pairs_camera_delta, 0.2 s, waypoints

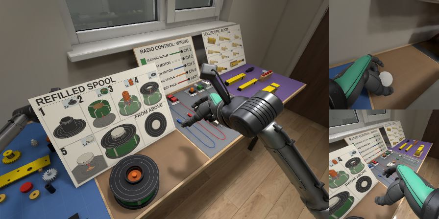R 80 16 470, -57 39 72, 49 -54 68, 72, tips 15 3 124, 24 90 125, 7 90 125, -10 40 66, -21 39 60. L -360 24 712, 56 42 72, 46 57 -68, 48, tips 15 -3 124, 15 -90 126, 6 -44 74, -10 -40 66, -22 -39 59. Base. Camera 519, 1 -77 -63

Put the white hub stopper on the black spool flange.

R: position x=+0 y=+0 z=+0 grip=-1 thumb thumb_x=+0 thumb_y=+0 thumb_z=+0 index index_x=+0 index_y=+0 index_z=+0 ring ring_x=+0 ring_y=+0 ring_z=+0 little little_x=+0 little_y=+0 little_z=+0 | L: position x=+0 y=+3 z=+2 thumb thumb_x=+0 thumb_y=+0 thumb_z=+0 index index_x=+0 index_y=+0 index_z=+0 middle middle_x=+0 middle_y=+0 middle_z=+0 ring ring_x=+0 ring_y=+0 ring_z=+0 little little_x=+0 little_y=+0 little_z=+0 | base forward=+0 left=+0 turn_left=+0.0
